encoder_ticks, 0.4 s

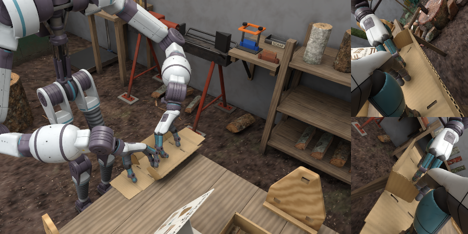R joints 21 34 -32 107 55 -57 -64, 576 -94 823, 43 2 -90, 4 100 4, 88, tips 20 4 153, 29 112 154, 6 113 155. L joints 36 44 -55 107 60 -44 -53, 574 78 824, 43 -3 -90, 0 100 -4, 74, tips 20 -13 153, 29 -109 155, 5 -106 155. Torso joints 565. Base. Camera 1210 -672 1772, -50 61 -62, 77 64 1
2289,2433,1678,3269,2679,1401,1325,88,20,4,153,29,112,154,6,113,155,2461,2549,1418,3265,2727,1551,1445,74,20,-13,153,29,-109,155,5,-106,155,565,0,0,2048

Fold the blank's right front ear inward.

2294,2426,1671,3248,2673,1403,1317,88,24,4,153,32,113,154,6,113,155,2508,2575,1447,3263,2784,1467,1504,75,21,-11,153,30,-106,155,5,-106,155,565,0,0,2048
